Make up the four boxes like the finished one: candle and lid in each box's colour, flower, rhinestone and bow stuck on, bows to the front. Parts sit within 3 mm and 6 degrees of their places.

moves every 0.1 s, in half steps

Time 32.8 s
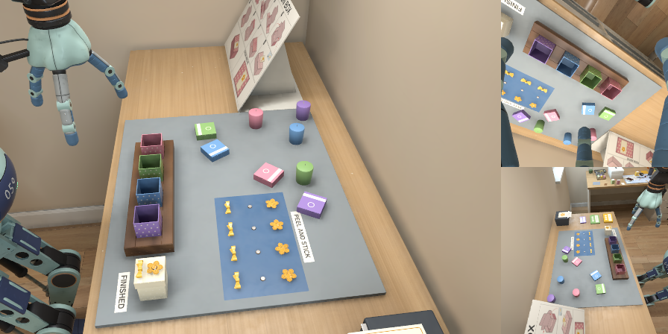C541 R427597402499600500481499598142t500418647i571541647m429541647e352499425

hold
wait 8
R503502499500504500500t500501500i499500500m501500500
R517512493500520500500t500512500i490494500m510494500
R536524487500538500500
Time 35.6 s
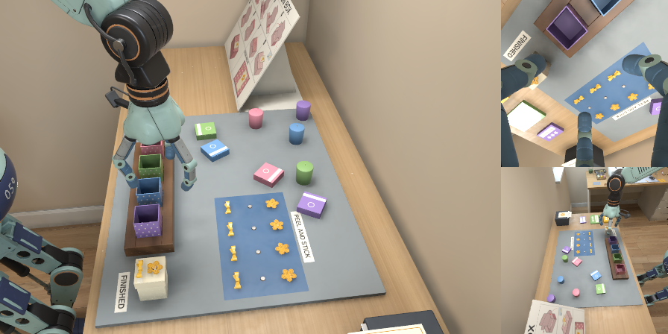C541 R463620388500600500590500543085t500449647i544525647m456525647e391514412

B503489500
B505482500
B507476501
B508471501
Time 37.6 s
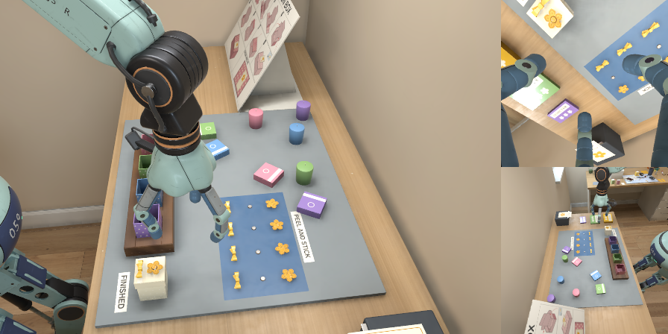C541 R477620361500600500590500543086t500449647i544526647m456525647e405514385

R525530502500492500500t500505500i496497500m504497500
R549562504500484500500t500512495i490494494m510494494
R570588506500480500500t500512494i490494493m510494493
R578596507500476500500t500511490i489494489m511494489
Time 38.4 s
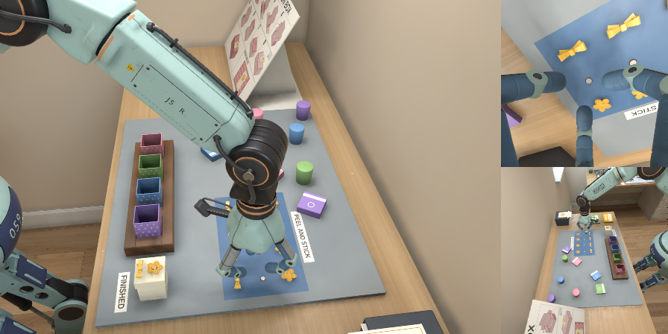C541 R502652363499600500575501566039t500472633i524514633m476514633e432542381

R528536503499490497500t500502500i493496500m507496500
R508512501t500503500
Rt500505500i496498500m504498500
Rt500506500
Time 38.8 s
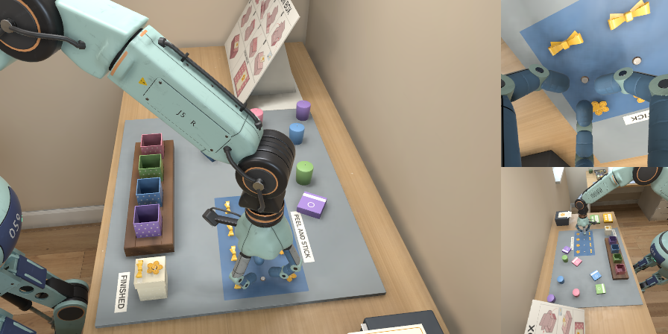C541 R506656363500600500572500569026t500475633i517510633m483510633e435547380

Rt500505500
Rt500505500
Rt500500499i499499499m501499499
Rt500502498i496498497m504498497
Rt500500499i500500499m500500499
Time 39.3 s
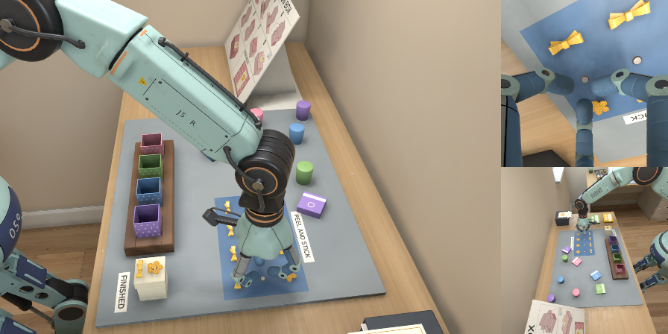C541 R506656363500600500572500569018t500480632i514508632m486508632e435547380

Rt500503499i497498498m503498498
Rt500505498i495497497m505497497
Rt500506497i492496495m508496495
Rt500500502i503502502m497502502
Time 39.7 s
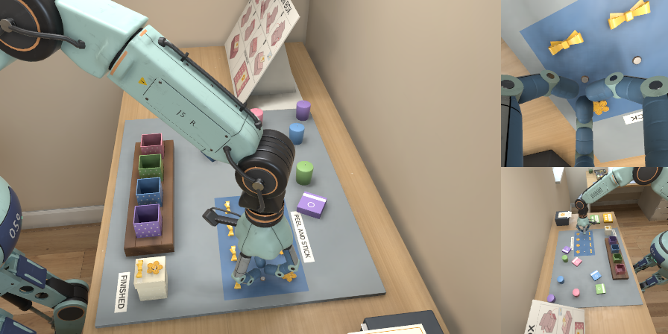C541 R506656363500600500572500569008t500485630i509505629m491505629e435547380

R500502500
R502510501
R502520501t500499501
R502526501
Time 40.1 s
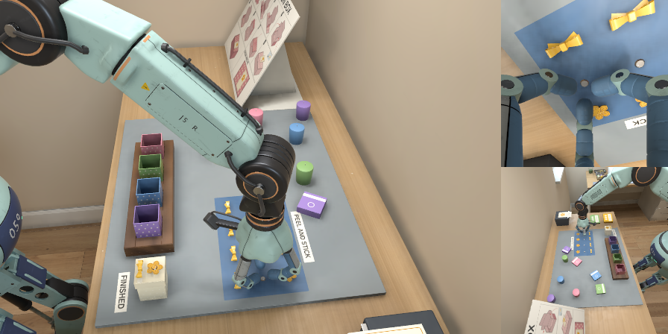C541 R506659363500600500572500569017t500483633i514508632m486508632e436549380

R500522500
R500516500
R500512500
hold
